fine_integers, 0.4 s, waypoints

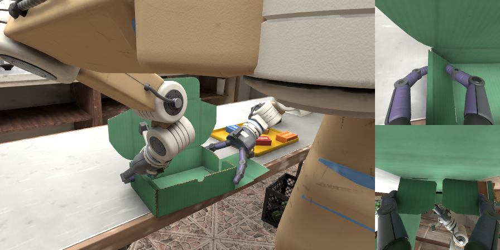R 442 -83 835, 8 83 -55, -100 9 0, 126, tips 0 -85 139, 0 87 138. L 505 115 843, 70 -11 -71, -10 -99 6, 30, tips 0 24 145, 0 -22 145. Base. Camera -18 401 1183, 73 -60 -32, -63 -78 4
44218,-8314,83459,-15322,16832,8270,12610,0,-8532,13901,0,8729,13808,50484,11472,84275,28166,-1111,11573,3012,0,2434,14480,0,-2238,14489,0,0,0

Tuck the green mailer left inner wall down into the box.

44210,-8292,83446,-15318,16823,8261,12610,0,-8137,14149,0,8147,14132,50693,12055,83971,28151,-1088,11871,0,0,960,14157,0,-459,14021,-7,1,-3
